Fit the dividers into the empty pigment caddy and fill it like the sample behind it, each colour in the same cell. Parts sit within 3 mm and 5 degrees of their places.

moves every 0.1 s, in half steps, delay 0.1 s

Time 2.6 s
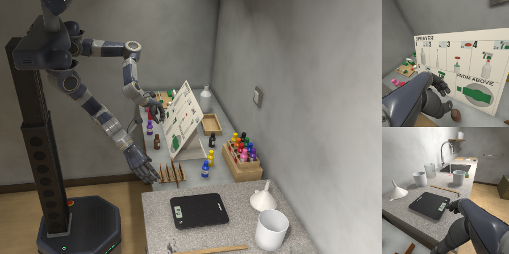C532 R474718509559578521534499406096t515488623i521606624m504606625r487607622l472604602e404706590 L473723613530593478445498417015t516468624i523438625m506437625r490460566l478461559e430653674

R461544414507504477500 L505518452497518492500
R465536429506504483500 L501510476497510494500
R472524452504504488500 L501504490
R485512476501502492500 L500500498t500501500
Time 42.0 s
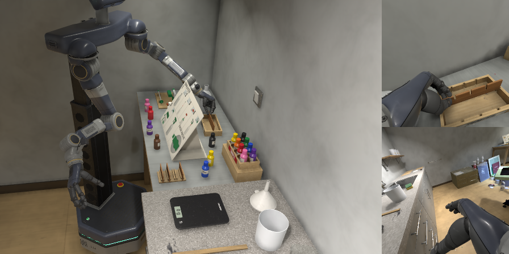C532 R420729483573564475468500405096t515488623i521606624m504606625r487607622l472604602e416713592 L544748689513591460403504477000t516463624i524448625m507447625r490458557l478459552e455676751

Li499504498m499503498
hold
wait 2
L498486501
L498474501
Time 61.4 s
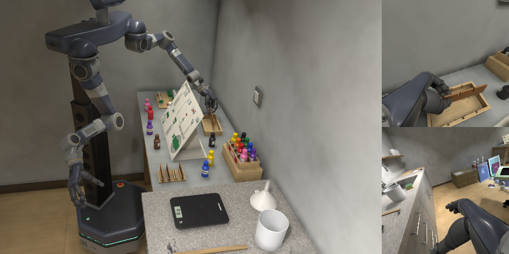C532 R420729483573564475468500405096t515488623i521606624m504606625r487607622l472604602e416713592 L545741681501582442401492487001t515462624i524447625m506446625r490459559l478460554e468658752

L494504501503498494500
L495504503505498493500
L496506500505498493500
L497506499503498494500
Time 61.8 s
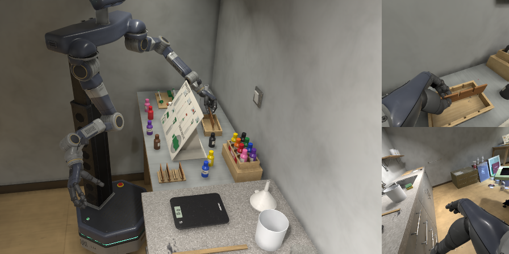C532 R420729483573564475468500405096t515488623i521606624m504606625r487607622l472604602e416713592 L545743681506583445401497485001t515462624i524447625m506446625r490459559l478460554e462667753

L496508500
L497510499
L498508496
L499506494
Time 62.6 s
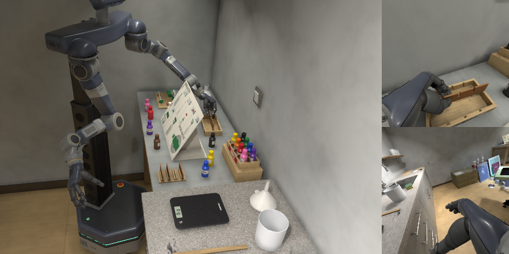C532 R420729483573564475468500405096t515488623i521606624m504606625r487607622l472604602e416713592 L544747681508584446401499485001t515462624i524447625m506446625r490459559l478460554e459674751

L497508504
L496506502
L498504501
L498502501
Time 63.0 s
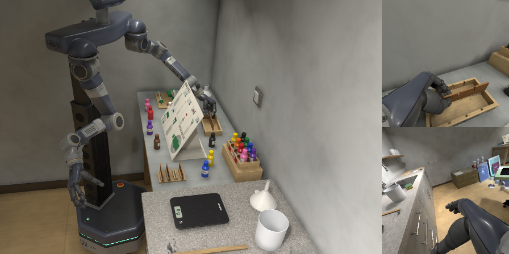C532 R420729483573564475468500405096t515488623i521606624m504606625r487607622l472604602e416713592 L544749681508583445401499485001t515462624i524447625m506446625r490459559l478460554e459674751

L497500499499500498500
hold
hold
L498498501
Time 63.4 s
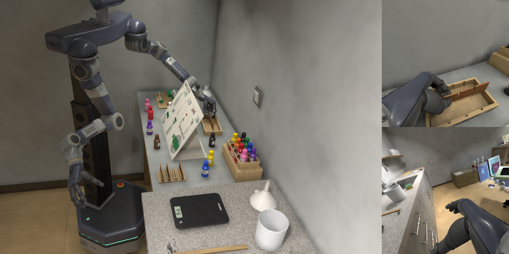C532 R420729483573564475468500405096t515488623i521606624m504606625r487607622l472604602e416713592 L544749681508583444401500485001t515462624i524447625m506446625r490459559l478460554e458675750

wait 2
L498494501503498501500
L498488501505498502500
L498488501505498502500
L500490500504496500500
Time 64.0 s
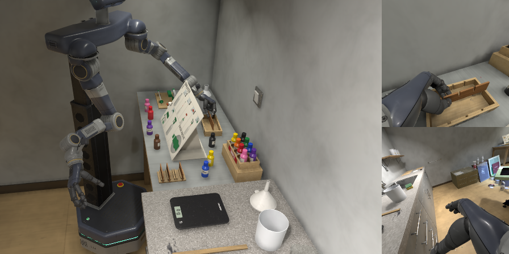C532 R420729483573564475468500405096t515488623i521606624m504606625r487607622l472604602e416713592 L544748681508584446401499484001t515462624i524447625m506446625r490459559l478460554e458675750

hold
L497496499500500500500
hold
hold
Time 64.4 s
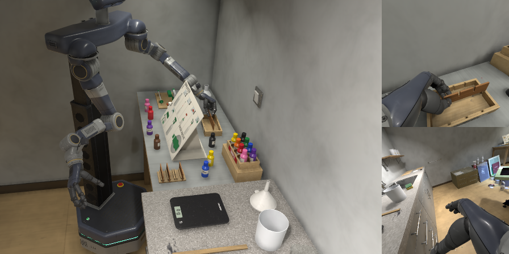C532 R420729483573564475468500405096t515488623i521606624m504606625r487607622l472604602e416713592 L545747681509585448402499482001t515462624i524447625m506446625r490459559l478460554e457677750

hold
L499504498502500499500
L499510498504498500500
L499512498504498500500
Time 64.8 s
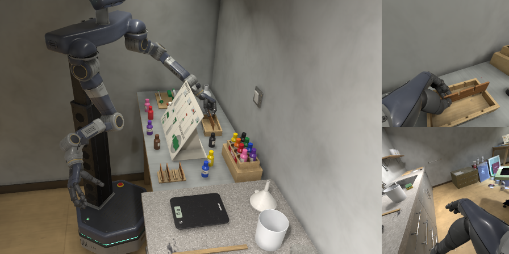C532 R420729483573564475468500405096t515488623i521606624m504606625r487607622l472604602e416713592 L545747681509585448402500483001t515462624i524447625m506446625r490459559l478460554e457677750

L497512499504500500500
L497508499
hold
L498500501
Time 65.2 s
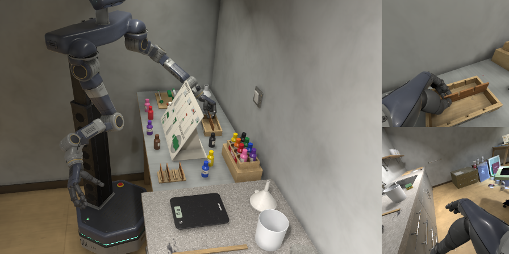C532 R420729483573564475468500405096t515488623i521606624m504606625r487607622l472604602e416713592 L545750681509587451402500482001t515462624i524447625m506446625r490459559l478460554e457680748

hold
hold
L497506499502500499500
L497514499
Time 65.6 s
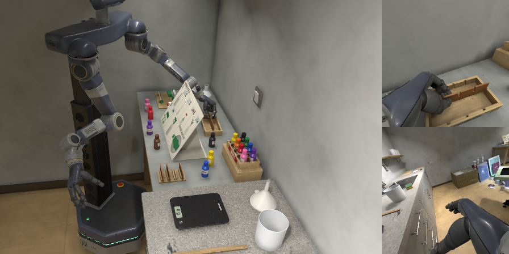C532 R420729483573564475468500405096t515488623i521606624m504606625r487607622l472604602e416713592 L545750681509587451402500482001t515462624i524447625m506446625r490459559l478460554e457680748

L497516499502500499500
L497514499t501496500
Lt500499500i500501500m500501500
Lt500501500i500499500m500499500
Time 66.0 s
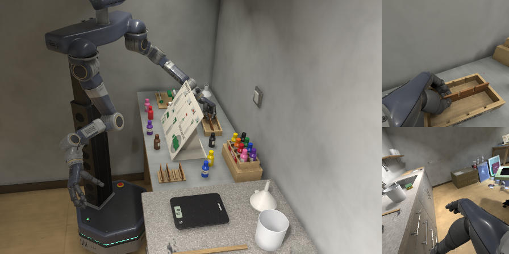C532 R420729483573564475468500405096t515488623i521606624m504606625r487607622l472604602e416713592 L545754681509587452402501482001t515462624i524447625m506446625r490459559l478460554e456683747

Lt500502499i500497500m500497500
Lt500503500i500496500m500496500
Lt500504500i500495500m500495500
Li500496500m500495500r500500502l500500502
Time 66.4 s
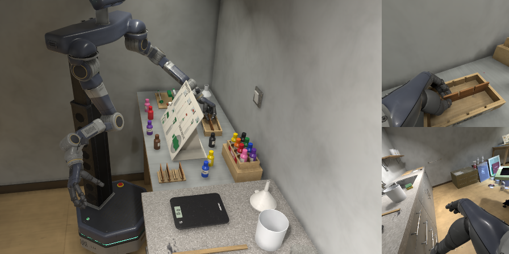C532 R420729483573564475468500405096t515488623i521606624m504606625r487607622l472604602e416713592 L545754681509587452402501482005t515464624i524444625m506444625r490459559l478460554e456683747

Li500497501r500502503l501501504
Li500498501r500502503
Lr500501503l501501503
Ll500500502
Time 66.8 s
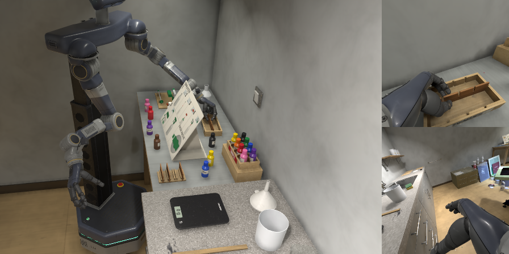C532 R420729483573564475468500405096t515488623i521606624m504606625r487607622l472604602e416713592 L545754681509587452402501482013t515467625i524439626m506439625r490461563l479461558e456683747

Li500499500r500500502
L498500501r500500502l500500501
hold
Lr500499501
L498494501
L497478511
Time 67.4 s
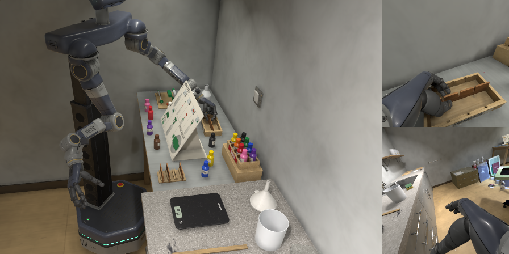C532 R420729483573564475468500405096t515488623i521606624m504606625r487607622l472604602e416713592 L545754681509587452402501482014t515467625i524438626m506439625r490460566l479461560e456683747

L495460521t500501500m500499500
L501444522498500501500
L511432517497502504500e536416528
L530418505493506508500
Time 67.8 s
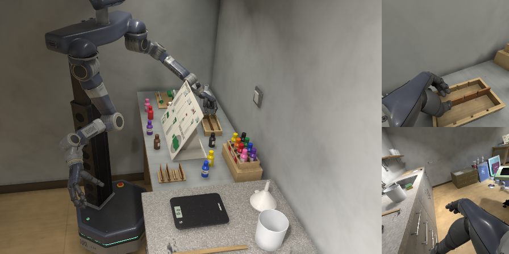C532 R420729483573564475468500405096t515488623i521606624m504606625r487607622l472604602e416713592 L545745685509587451402500482015t515468625i524438626m506438625r490460566l479461560e456676751

L543410491491506512500
L547412482493506513500
L541418471492506511500
L525420453494506506500
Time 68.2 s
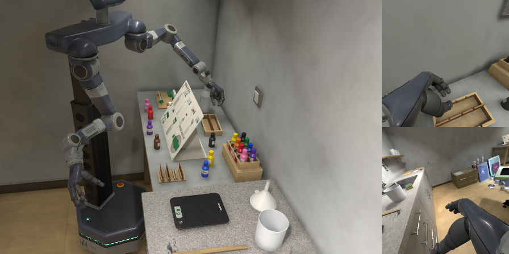C532 R420729483572564475468500405096t515488623i521606624m504606625r487607622l472604602e416713592 L554726682499585447401491487015t515468625i524438626m506438625r490460566l479461560e473647751

L503422435496508500500e527450479
L487430421498508496500
L479440414499506494500
L471448409501506493500
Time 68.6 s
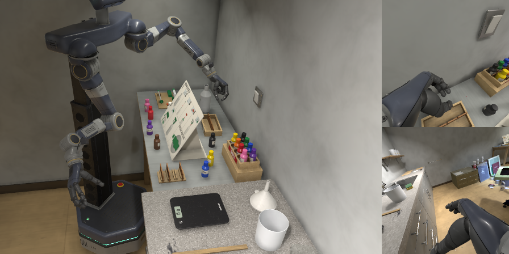C532 R420729483573564475468500405096t515488623i521606624m504606625r487607622l472604602e416713592 L555711668497583445401491493015t515468625i524438626m506438625r490460566l479461560e480634746

L466452407503508489500
L462454407505508488500e528510476
L459458406503506489500e535512468
L457460407502506487500e538514461
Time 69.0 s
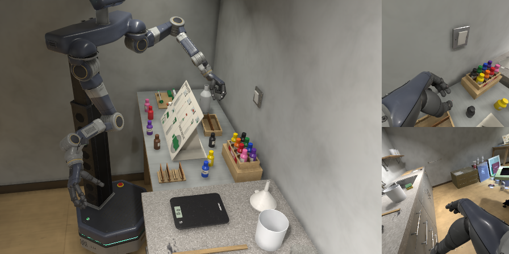C532 R420729483573564475468500405096t515488623i521606624m504606625r487607622l472604602e416713592 L548700647500585448400499498015t515468625i524438626m506438625r490460566l479461560e485633741

L454464406504506486500e543514454
L453466407504506486500e546510446
L453466407504506486500e548506433
L450468407506506486500e549498422
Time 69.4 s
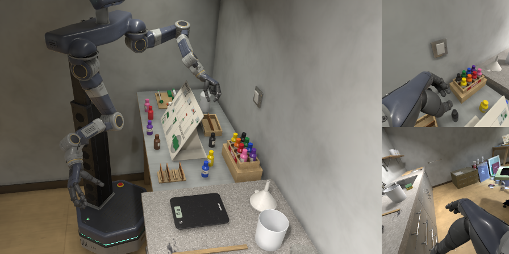C532 R420729483573564475468500405096t515488623i521606624m504606625r487607622l472604602e416713592 L539693627506586450400509502015t515468625i524438626m506438625r490460566l479461560e494635731

L450470407506506486500e547492409
L450474407507504487500e543490398
L447478406505504488500e535490388
L445482407506504490500e527494386
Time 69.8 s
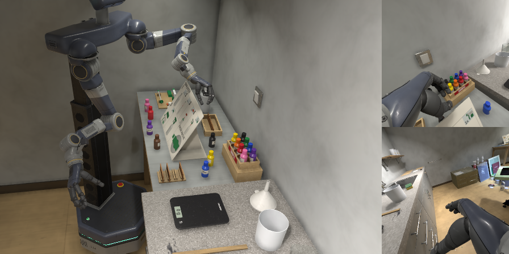C532 R420729483572564475468500405096t515488623i521606624m504606625r487607622l472604602e416714592 L528687607513588454402519507015t515468625i524438626m506438625r490460566l479461560e504634712

L445488407508502489500e519498379
L445496407509500491500e508500371
L444504408508498494500e496504370
L441516411510496497500e485510374
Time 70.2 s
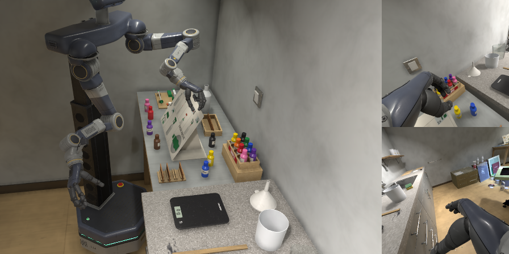C532 R420729483573564475468500405096t515488623i521606624m504606625r487607622l472604602e416714592 L517685586519589459404525509015t515468625i524438626m506438625r490460566l479461560e508633686

L439530417511494499500e473522374
L442548426511490503500e465530385
Re504496500 L447564440511486508500e461538398
L454580457511484512500e461548414
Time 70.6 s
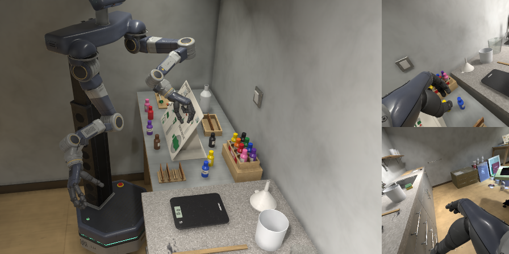C532 R420729483572564475468500405096t515488623i521606624m504606625r487607622l472604602e416714592 L505694569521592467403523505015t515468625i524438626m506438625r490460566l479461560e503637658

L459590470510482515500e459554431
L464596479509480518500e458562443
L465596482509478518500e454558448
L466598484509480518500e451554451
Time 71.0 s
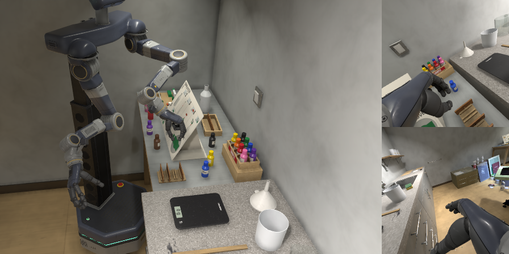C532 R420729483573564475468500405096t515488623i521606624m504606625r487607622l472604602e416713592 L496714562513597478401512492015t515468625i524438626m506438625r490460566l479461560e494648642

L468596483509482516500
L475584486508484514500
L480570493506488511500
L489552497503494505500
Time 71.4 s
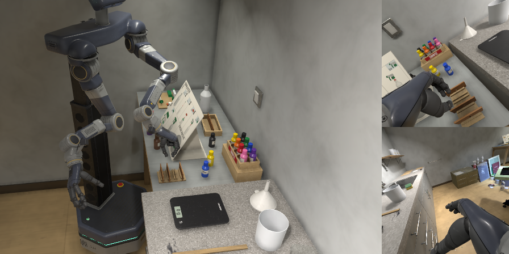C532 R420729483573564476468500405096t515488623i521606624m504606625r487607622l472604602e416714592 L490732558505599485402502481015t515468625i524438626m506438625r490460566l479461560e482660633

L496536500
L499518503
hold
hold
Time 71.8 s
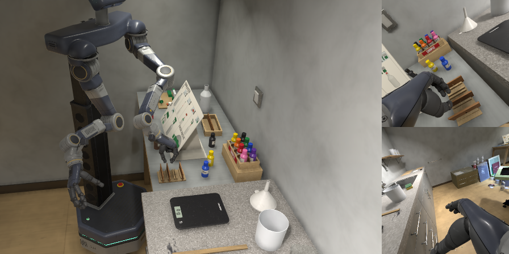C532 R420729483573564476468500405096t515488623i521606624m504606625r487607622l472604602e416714592 L489741558503599487402500478015t515468625i524438626m506438625r490460566l479461560e478665631

hold
L499498503
hold
L500498504
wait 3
L498514505
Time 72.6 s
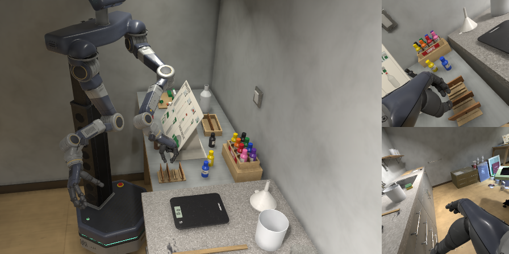C532 R420729483573564476468500405096t515488623i521606624m504606625r487607622l472604602e416714592 L489741558503599486402500478015t515468625i524438626m506438625r490460566l479461560e478665631

L498530508e489510497
L498536508
L498532505
L497528504
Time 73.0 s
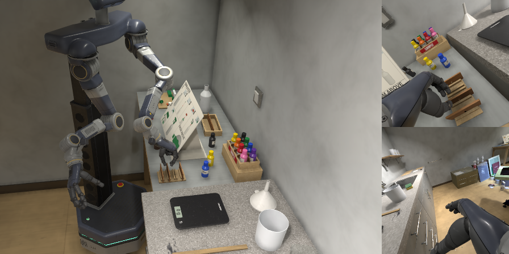C532 R420729483573564476468500405096t515488623i521606624m504606625r487607622l472604602e416713592 L489748559503599487402500478015t515468625i524438626m506438625r490460566l479461560e477667631

L496520502
L496512502
hold
L499498503
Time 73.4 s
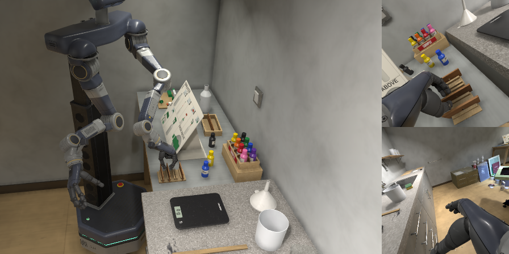C532 R420729483573564476468500405096t515488623i521606624m504606625r487607622l472604602e416713592 L488752559503599487402500478015t515468625i524438626m506438625r490460566l479461560e474670630

Lt500495500i500505500m500505500
Lt500494500i500506500
L497498504t500494500i500506500m500505500
Lt500494500i500507500m500506500
Lt500495500i500506500m500505500
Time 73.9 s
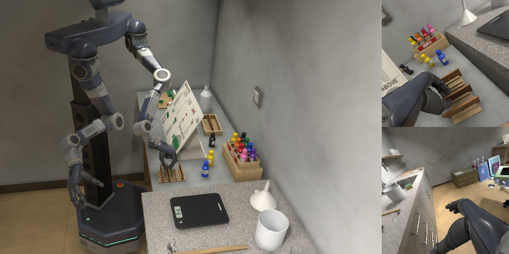C532 R420729483573564476468500405096t515488623i521606624m504606625r487607622l472604602e416713592 L488752559503599486402500478005t515463625i524444626m506442626r490460566l479461560e474670630

Li499503500m500506500
Lt500495498i498504498m500502499
Lt501490496i498506497m500503497r500500497l500500498
Li499504498m500502498l501500497
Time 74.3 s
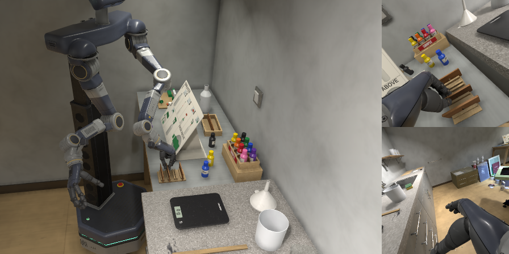C532 R420729483573564476468500405096t515488623i521606624m504606625r487607622l472604602e416713592 L488751559503599486402500478001t515463626i524447626m506447626r490460566l479461560e474670630

Lt501490497i500502499
Lr500500497l501499497
hold
hold
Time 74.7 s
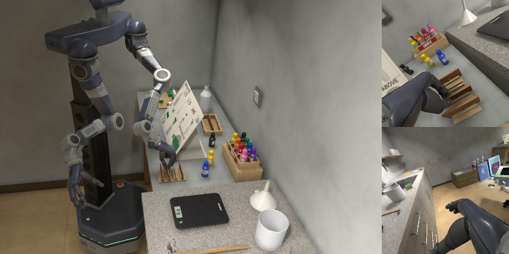C532 R420729483573564476468500405096t515488623i521606624m504606625r487607622l472604602e416713592 L488751559503599486402500478000t515463625i524449626m507447625r490460562l479461557e474670630

L499486503r500500497l500500498
L499474503
L499460503
L499454503m499501499r499499499l500499498
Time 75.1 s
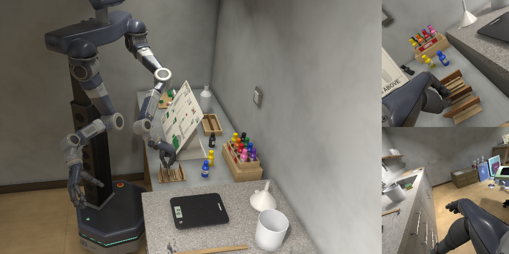C532 R420729483573564476468500405096t515488623i521606624m504606625r487607622l472604602e416713592 L488749559503599486402500478000t515463625i524449626m507447625r491460559l479460554e475669631

L499458503
L499468503e509478495
L498480501t503490497r500498499e504482495
L498488501e501494497
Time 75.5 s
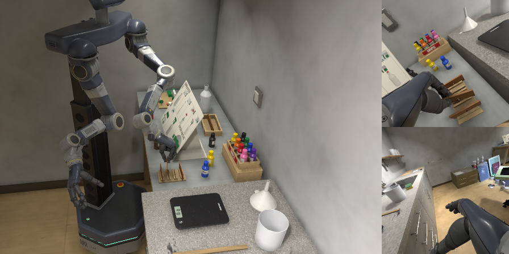C532 R420729483573564476468500405096t515488623i521606624m504606625r487607622l472604602e416713592 L488741559503599486402500478000t514463625i524449626m506446625r490459558l479459552e479665631

L499494503
L500496504
hold
hold
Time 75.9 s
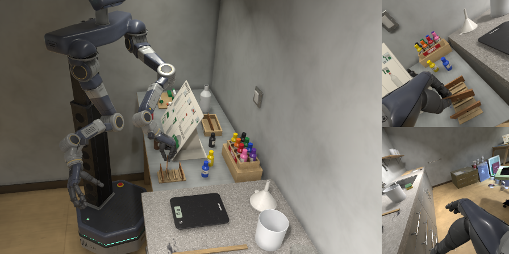C532 R420729483573564476468500405096t515488623i521606624m504606625r487607622l472604602e416714592 L488739559503599486402500478000t514462625i524449626m506445625r490457557l479459552e479664631

L499498503
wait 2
L518484504500506496500
L539470504501514493500
L561454504501522488500
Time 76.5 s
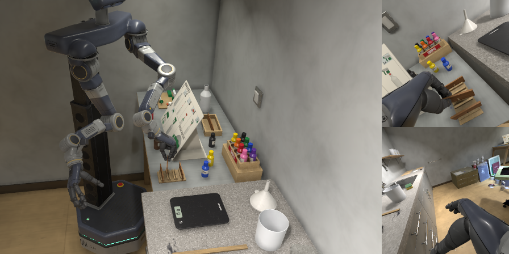C532 R420729483573564476468500405096t515488623i521606624m504606625r487607622l472604602e416714592 L489738559504599486402501480000t514462625i524449626m506445625r490457557l479459552e480663632

L575446505501526486500
L582440506500530484500e547458536
L583438507500532484500e547452541
L583438507502530483500
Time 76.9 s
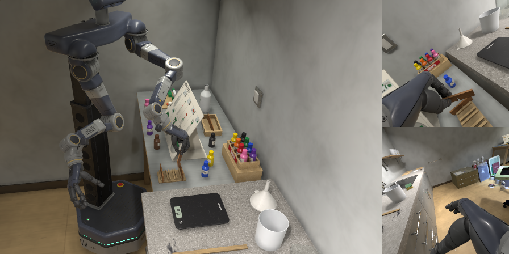C532 R420729483573564476468500405096t515488623i521606624m504606625r487607622l472604602e416713592 L505727559511598486401511498000t514462625i524449626m506445625r490457557l479459552e490656639

L585440511502530483500
L585442518503532485500
L586444529504532486500e539464565
L583450544505532488500e538460575
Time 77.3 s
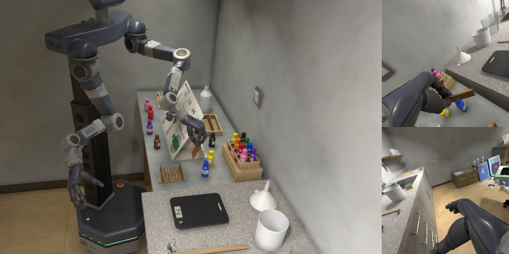C532 R420729483573564476468500405096t515488623i521606624m504606625r487607622l472604602e416714592 L525714561520597485405523522000t514462625i524449626m506445625r490457557l479459552e499648650

L577458559508532489500t504490497i500500499e534462584
L569470574510530493500e529464591
L560480586512528496500e522470592
L548490594512524498500e515472592
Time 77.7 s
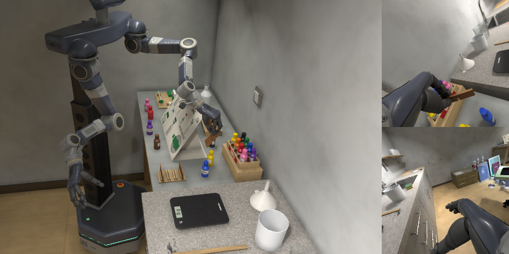C532 R420729483573564476468500405096t515488623i521606624m504606625r487607622l472604602e416714592 L542705573524596485415528545000t514462625i524449626m506445625r490457557l479459552e506639668

L537500598513520500500e508476587
L528508603514518501500e502476583
L522512604514518504500e496478582
L517516604512518505500e491474575
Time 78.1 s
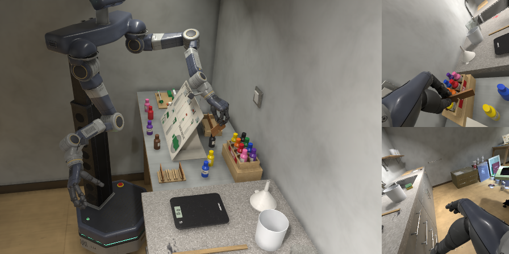C532 R420729483573564476468500405096t515488623i521606624m504606625r487607622l472604602e416713592 L551705594523597492424523561000t515462625i524449626m506445625r490457557l479459552e508633688

L513518604510516506500
L508522604509516509500
L506524604507518510500e480476561
L504526600505518509500e479480554
